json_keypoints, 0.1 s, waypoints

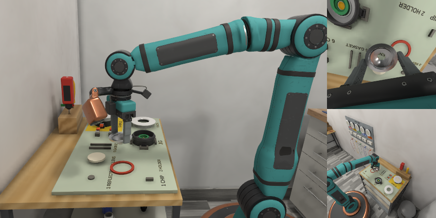R 560 124 97, 0 1 -100, -73 68 0, 74. Camera 309 818 418, 16 -94 -30, -98 -18 6
{"arm": {"points": [560.4, 122.9, 216.7, 594.6, 91.7, 96.5, 526.3, 155.7, 96.9]}}

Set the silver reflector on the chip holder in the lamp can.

{"arm": {"points": [550.6, 71.6, 215.4, 583.4, 40.6, 95.3, 517.0, 102.6, 95.5]}}
